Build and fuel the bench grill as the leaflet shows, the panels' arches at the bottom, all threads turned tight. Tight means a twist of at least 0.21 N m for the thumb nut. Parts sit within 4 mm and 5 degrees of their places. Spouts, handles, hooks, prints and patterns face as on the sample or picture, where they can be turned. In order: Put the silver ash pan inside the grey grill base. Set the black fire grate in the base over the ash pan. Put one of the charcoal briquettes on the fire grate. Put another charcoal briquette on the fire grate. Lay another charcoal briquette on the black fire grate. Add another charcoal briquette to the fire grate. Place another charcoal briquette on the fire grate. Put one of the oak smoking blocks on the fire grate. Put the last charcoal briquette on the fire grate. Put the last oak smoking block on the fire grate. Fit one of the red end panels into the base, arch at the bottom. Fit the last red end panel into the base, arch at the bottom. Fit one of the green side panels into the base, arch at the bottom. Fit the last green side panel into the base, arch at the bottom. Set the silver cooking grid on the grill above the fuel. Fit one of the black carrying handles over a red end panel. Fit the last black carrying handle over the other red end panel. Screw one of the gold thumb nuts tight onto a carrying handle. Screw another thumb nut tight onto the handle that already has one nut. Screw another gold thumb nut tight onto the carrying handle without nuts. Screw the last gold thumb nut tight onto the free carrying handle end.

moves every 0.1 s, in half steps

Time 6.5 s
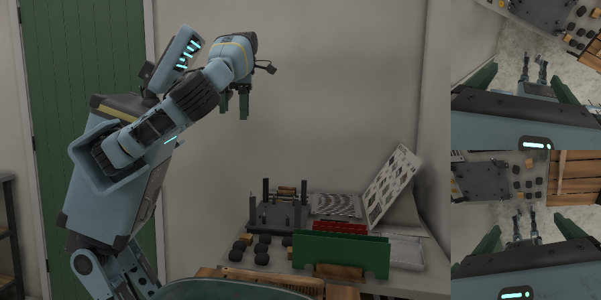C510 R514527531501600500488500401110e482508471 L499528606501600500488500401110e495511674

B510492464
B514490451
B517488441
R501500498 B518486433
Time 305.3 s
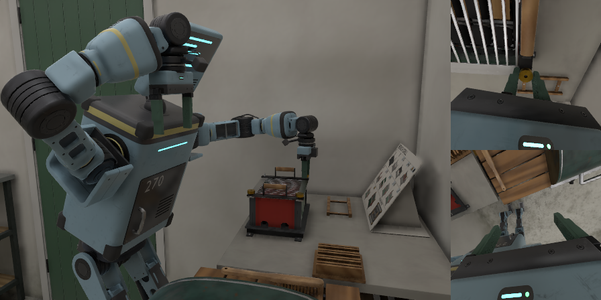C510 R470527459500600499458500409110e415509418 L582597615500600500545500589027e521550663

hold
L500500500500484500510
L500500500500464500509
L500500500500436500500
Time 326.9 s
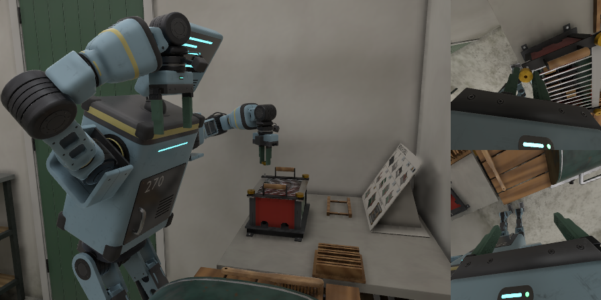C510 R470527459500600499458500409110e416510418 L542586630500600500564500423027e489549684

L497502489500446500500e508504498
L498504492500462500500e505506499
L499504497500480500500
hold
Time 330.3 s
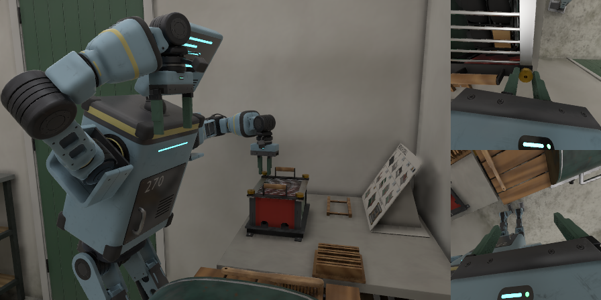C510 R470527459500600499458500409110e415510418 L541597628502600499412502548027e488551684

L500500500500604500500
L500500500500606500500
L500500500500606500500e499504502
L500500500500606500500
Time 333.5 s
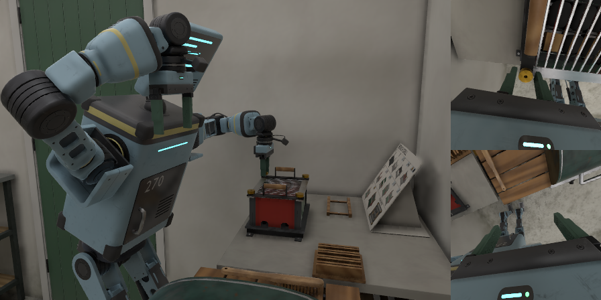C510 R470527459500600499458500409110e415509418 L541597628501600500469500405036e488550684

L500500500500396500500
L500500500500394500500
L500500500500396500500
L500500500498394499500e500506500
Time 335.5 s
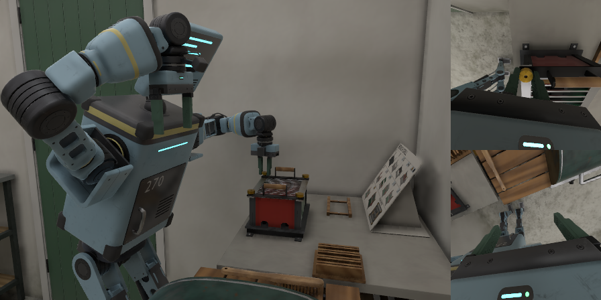C510 R470527459500600499458500409110e415509418 L541597628501600500581499441025e488550684

L500500500500604500500e499504502
L500500500500606500500
L500500500500606500500
L500500500500604500500
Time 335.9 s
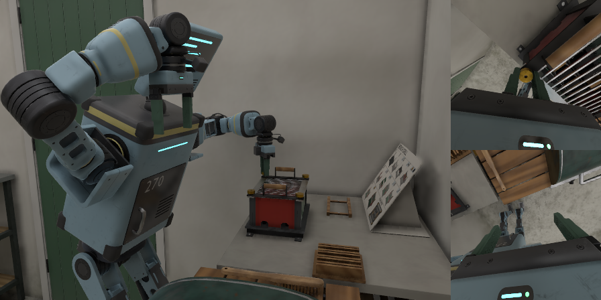C510 R470527459500600499458500409110e415509418 L541597628501600500516500401025e488550684

L500500500500606500500e503504499
L500500500500604500500
L501500498500606500500
L501500498500606500500
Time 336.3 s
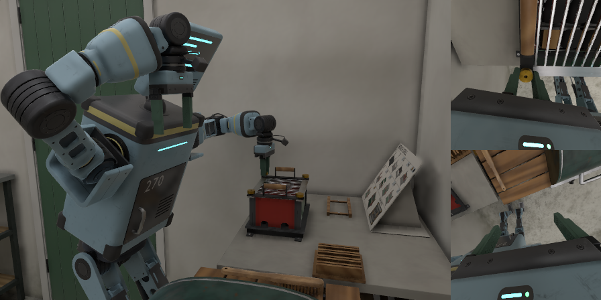C510 R470527459500600499458500409110e415509418 L541597628501600500451500413025e488550684

L501500498500604500500
L501500498500604500500e502508501
L501500498500606500500
L501500498500606500500
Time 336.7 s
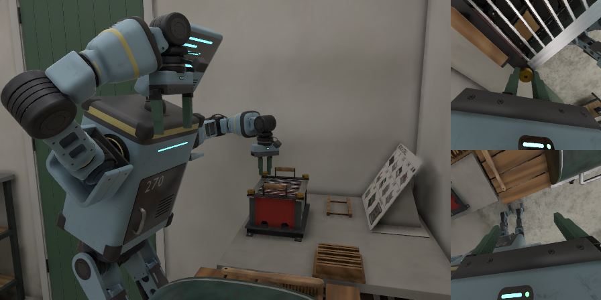C510 R470527459500600499458500409110e415510418 L541597628501600500402500481025e488551684

L501500498500604500500
L498500499500606500500
L498500499500604500500
L498500499500606500500
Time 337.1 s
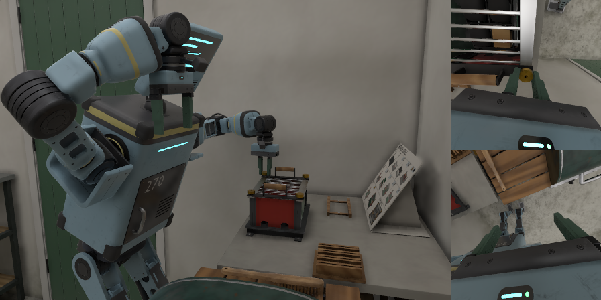C510 R470527459500600499458500409110e415509418 L541597628500600500412500547025e488550684

L499500497500606500500e502506501
L498500499500604500500
L498500499500606500500
L498500499500606500500
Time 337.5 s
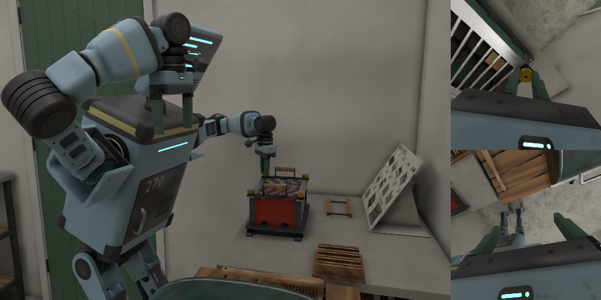C510 R470527459500600499458500409110e415510418 L541597628501600500480500598025e488550684

L498500499500606500500
L498500499500602500500e499504502
L498500499500590500500
L498500499500570500500
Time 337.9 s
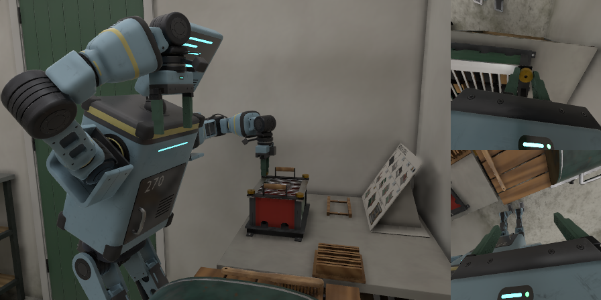C510 R470527459500600499458500409110e415509418 L541597628501600500547500588025e488551684

L498500499500540500500
hold
hold
hold
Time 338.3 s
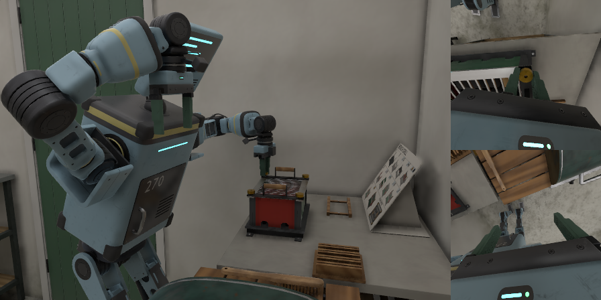C510 R470527459500600499458500409110e415509418 L541597628501600500557499582025e488550684

L498500499499484502511
L498500499499464502500
L500500500500432500500
L500500500500404500500e499504502
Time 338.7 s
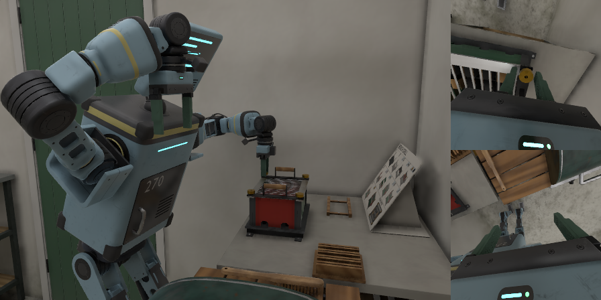C510 R470527459500600499458500409110e415509418 L541597628500600500524500597036e488550684

L500500500500390500500
L500500500500388500500
L500500500500388500500
L500500500500386500500
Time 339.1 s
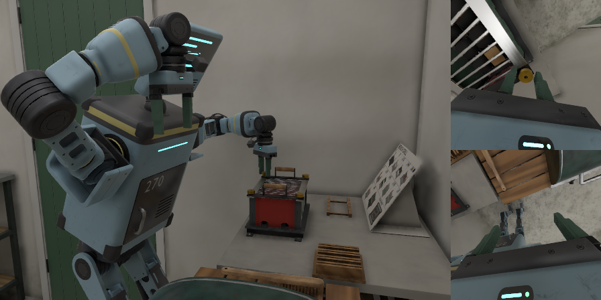C510 R470527459500600499458500409110e415509418 L541597628500600499454501589036e488550684

L500500500500388500500e503506499
L500500500500388500500
L503500499500388500500
L500500500500388500500
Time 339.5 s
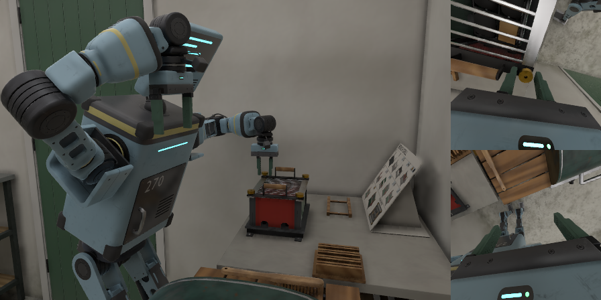C510 R470527459500600499458500409110e415509418 L542597628501600500401501515036e488550684

L500500500500388500500
L500500500500388500500
L500500500500388500500e503504499
L500500500500388500500
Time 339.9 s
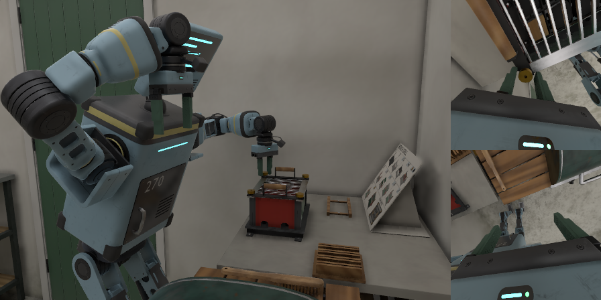C510 R470527459500600499458500409110e415510418 L541597628501600500416501446036e488550684

L502500501500388500500
L500500500499388502500
L500500500500388500500e502506501
L500500500500388500500
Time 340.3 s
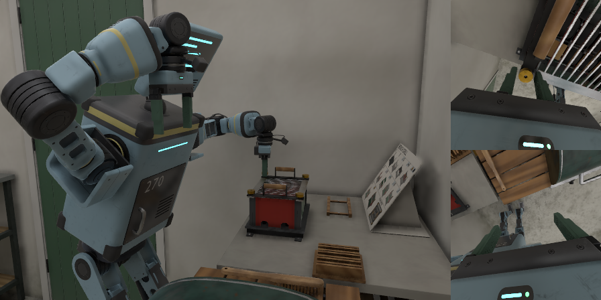C510 R470527459501600499458500409110e415510418 L541597628501600500484500401036e488550684

L500500500500388500500
L500500500500388500500
L500500500500388500500
L500500500500388500500
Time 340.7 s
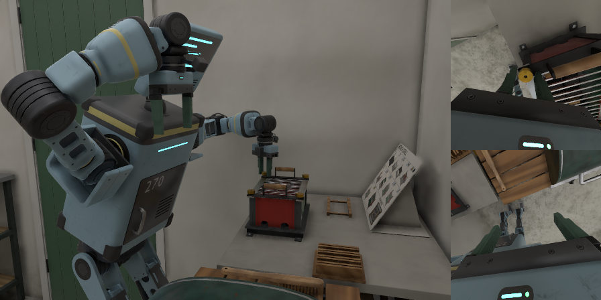C510 R470527459500600499458500409110e416510418 L541597628500600500570500428036e488550684

L500500500500388500500e499502502
L500500500500388500500
L500500500500388500500
L500500500500394500500
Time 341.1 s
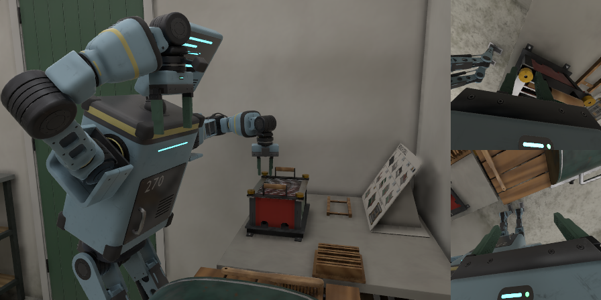C510 R470527459500600499458500409110e415509418 L541597628500600500600500492036e488550684

L500500500501418498500
L499500502501448498464e496504502
hold
L500500500500504500500
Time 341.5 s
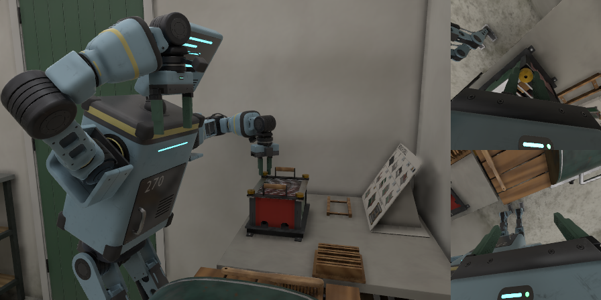C510 R470527459500600499458500409110e415510418 L541597628501600500594499534026e488550684

L500500500500544500500
L500500500500582500500
L500500500500602500500
L500500500500606500500e499506502
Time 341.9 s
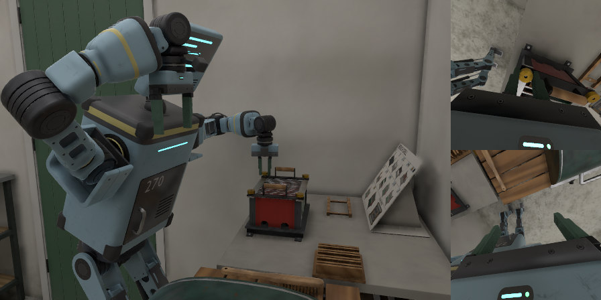C510 R470527459500600499458500409110e415509418 L541597628501600500597499475025e488549684

L500500500500606500500
L500500500500604500500
L500500500500606500500
L500500500500606500500
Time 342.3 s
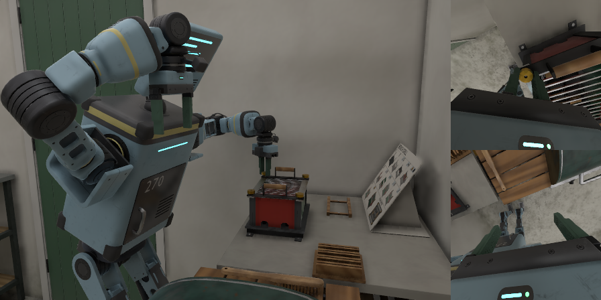C510 R470527459500600499458500409110e415509418 L542597628501600500551499414025e488550684

L500500500500606500500e504504498
L500500500500604500500
L500500500500604500500
L500500500500606500500
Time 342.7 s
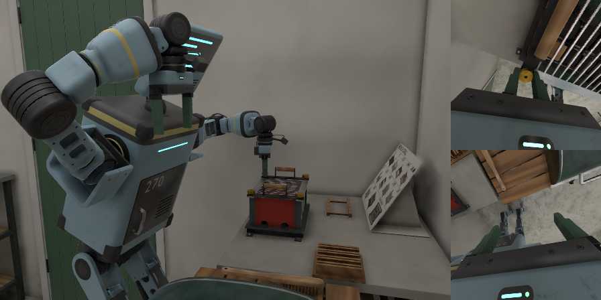C510 R470527459500600499458500409110e416510418 L542597628501600499477500403025e488550684

L500500500500604500500
L500500500500604500500e503506499
L500500500500606500500
L500500500500606500500
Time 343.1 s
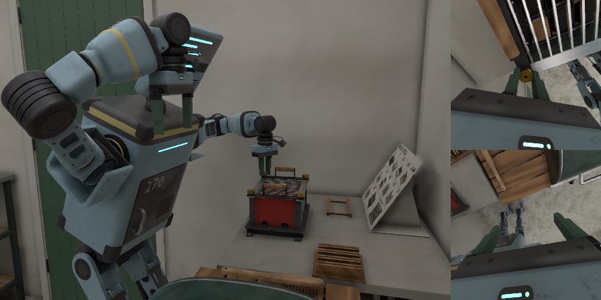C510 R470527459500600499458500409110e416510418 L542597628501600499421500439025e488551684

L500500500500604500500
L500500500500604500500
L500500500501606498500
L500500500501604498500e503506499
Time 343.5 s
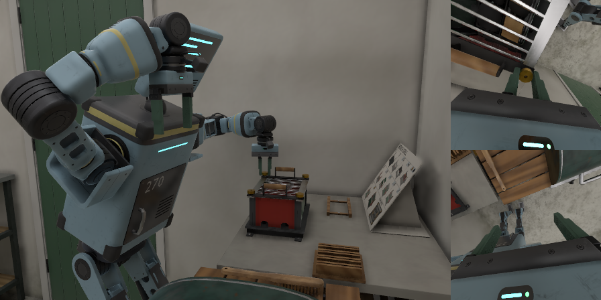C510 R470527459500600499458500409110e416510418 L541597628500600500402500521025e488550684

L500500500500606500500
L500500500500606500500
L500500500500604500500
L500500500500604500500
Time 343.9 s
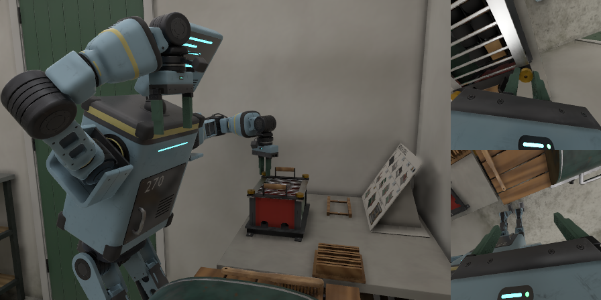C510 R470527459500600499458500409110e416510418 L541597628500600500437500578025e488550684

L500500500500606500500e499502502
L500500500500604500500
L500500500500604500500
L500500500500602500500
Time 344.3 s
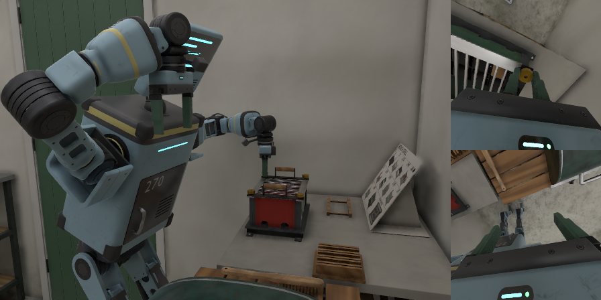C510 R470527459500600499458500409110e415509418 L541597628500600500510500600025e488550684

L500500500500590500500e503506499
L500500500500572500500
L500500500500542500500
hold
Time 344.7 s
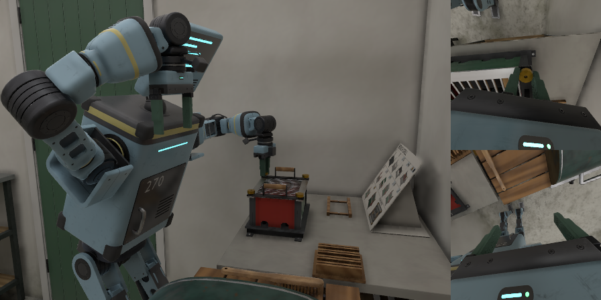C510 R470527459500600499458500409110e415510418 L541597628500600500558500581025e488551684

hold
hold
L500500500500484500511
L500500500500464500500
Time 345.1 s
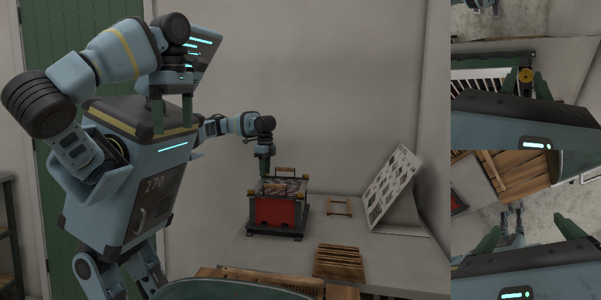C510 R470527459500600499458500409110e415510418 L541597628500600500552500586036e488551684

L498500499500434500500
L498500499500410500500
L500500500500398500500
L501500498500396500500e502504501
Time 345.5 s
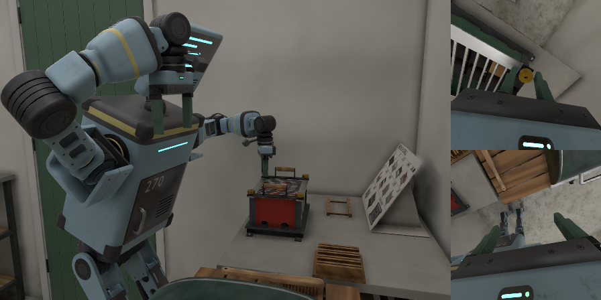C510 R470527459500600499458500409110e416510418 L541597628500600500498500600036e488550684

L501500498500396500500
L500500500500396500500
L500500500500396500500
L500500500500396500500
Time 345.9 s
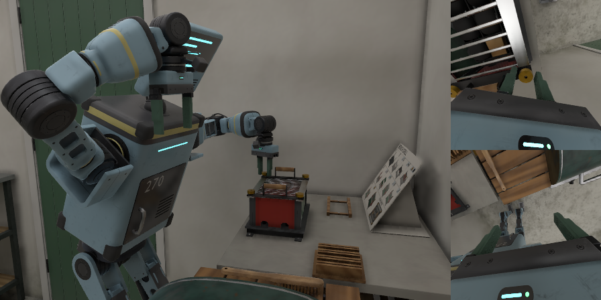C510 R470527459500600499458500409110e415509418 L541597628500600500422501563036e488550684

L500500500500394500500e499504502
L502500501500394500500
L502500501500396500500
L500500500500396500500
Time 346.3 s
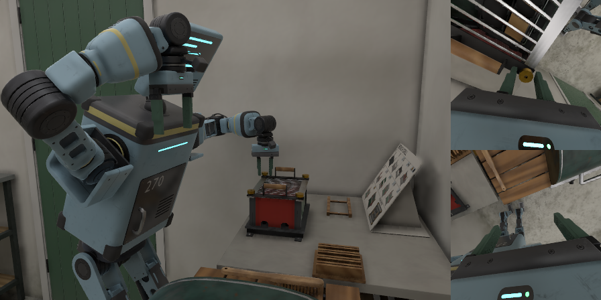C510 R470527459500600499458500409110e415509418 L542597628501600499400501490036e488550684

L500500500500396500500
L500500500500396500500e503504499
L500500500500396500500
L500500500500394500500
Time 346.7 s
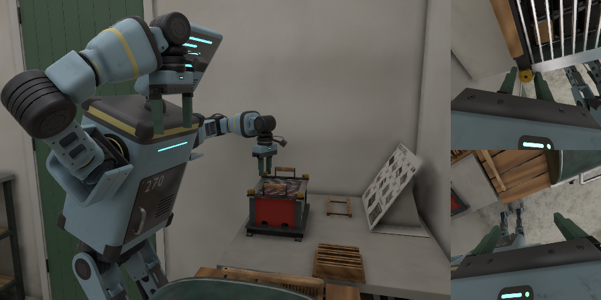C510 R470527459501600499458500409110e415509418 L542597628501600500435500424036e488550684

L500500500500396500500
L500500500500396500500
L500500500500394500500e499502502
L500500500500396500500
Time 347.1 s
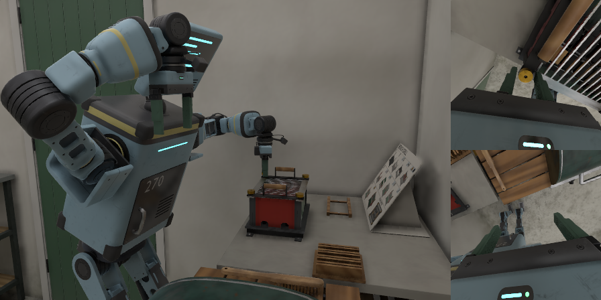C510 R470527459500600499458500409110e415509418 L542597628501600500507500400036e488550684

L500500500500396500500
L500500500500394500500
L500500500500394500500e502508501
L500500500500396500500
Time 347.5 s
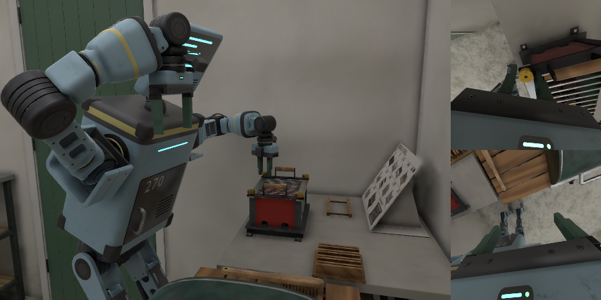C510 R470527459501600499458500409110e415510418 L541597628500600500568500426036e488550684

L500500500498396499500
L500500500500396500500
L500500500500394500500
L500500500500398500500
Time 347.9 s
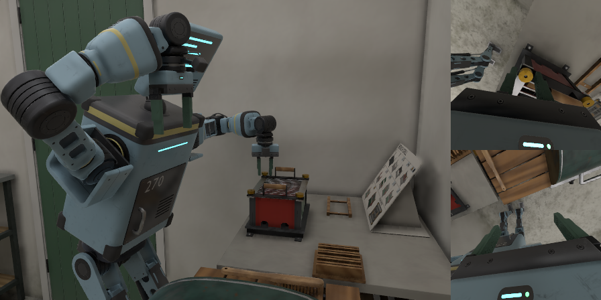C510 R470527459501600499458500409110e415510418 L542597628500600500600500495036e488550684

L500500500500422500500
L498500499500450500464
hold
L500500500500504500500
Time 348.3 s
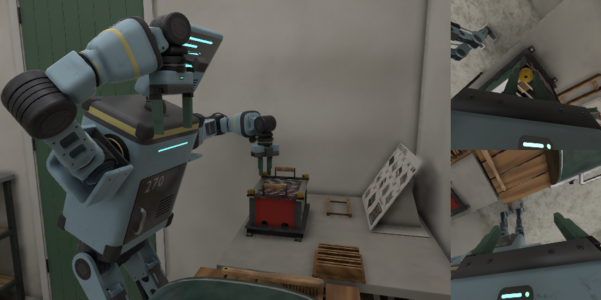C510 R470527459500600499458500409110e416510418 L541597628500600500594500535027e488549684

L500500500500546500500e503508499
L500500500500582500500
L500500500500600500500
L500500500500604500500
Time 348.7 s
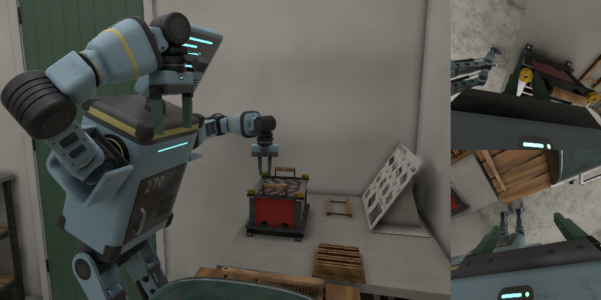C510 R470527459500600499458500409110e416510418 L541597628501600500599499485026e488550684

L500500500500606500500
L500500500500606500500
L500500500500604500500e499506502
L502500501500604500500
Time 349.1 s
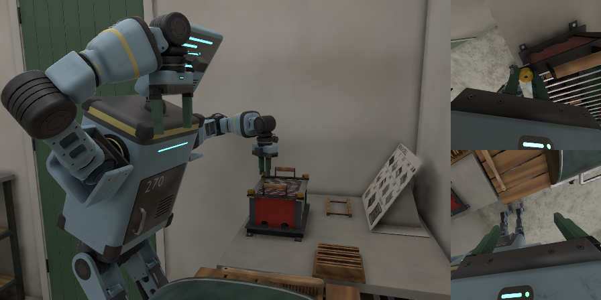C510 R470527459500600499458500409110e416510418 L541597628501600500561500420025e488550684

L502500501500606500500
L502500501500606500500
L501500498500606500500
L501500498500606500500e503504499
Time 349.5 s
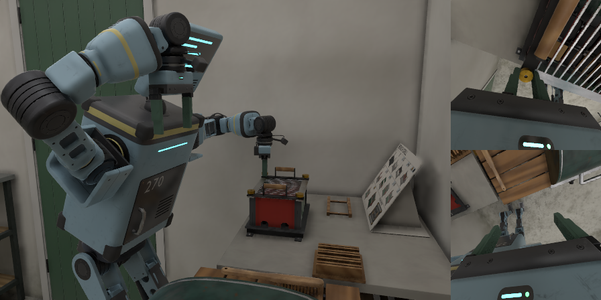C510 R470527459501600499458500409110e416510418 L541597628501600500477500403025e488550684

L501500498500604500500
L501500498500606500500
L501500498500606500500
L501500498500604500500
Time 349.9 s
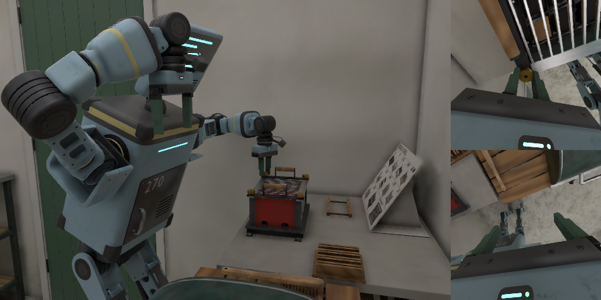C510 R470527459501600499458500409110e416510418 L541598628501600500416500446025e488550684

L501500498500606500500e502506501
L501500498500606500500
L499500497500606500500
L499500497500604500500
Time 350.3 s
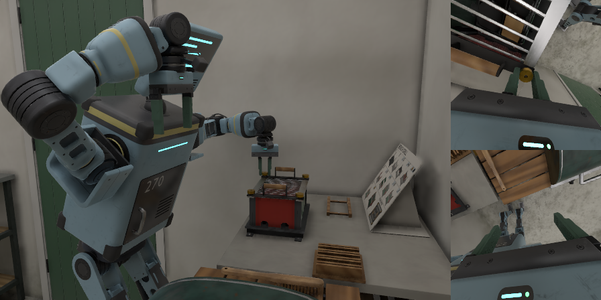C510 R470527459500600499458500409110e416510418 L541598628501600500402501520025e488550684

L499500497500606500500
L499500497500606500500
L499500497500606500500e502506501
L498500499500606500500
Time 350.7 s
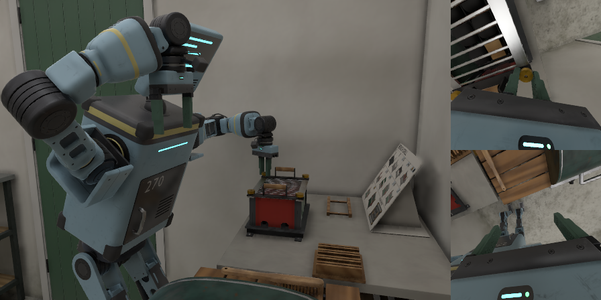C510 R470527459500600499458500409110e416510418 L542598628500600500445501583025e488550684

L498500499500606500500
L498500499500604500500
L498500499500606500500
L498500499500602500500e499502502
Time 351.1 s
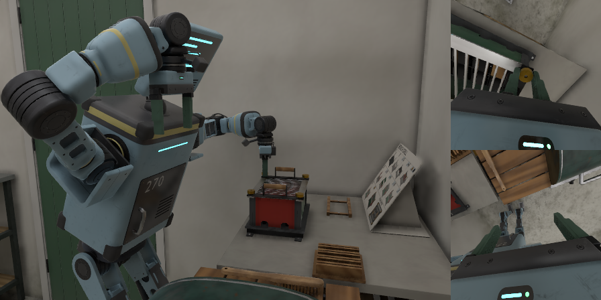C510 R470527459500600499458500409110e415510418 L542598628500600500519500598025e488550684

L498500499500588500500
L498500499500572500500
L498500499500542500500
hold
